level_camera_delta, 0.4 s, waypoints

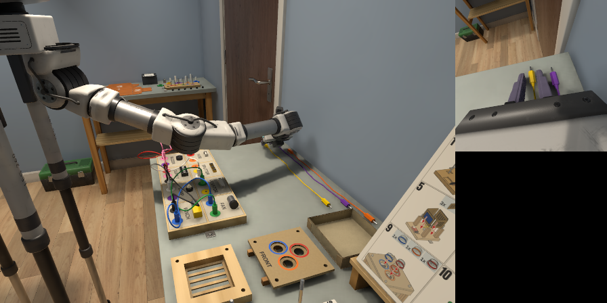R 148 460 1061, -24 62 74, 96 1 29, 23. Base. Camera 1285, -1 43 90, 100 3 0

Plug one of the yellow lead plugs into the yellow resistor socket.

R499511504500500500500
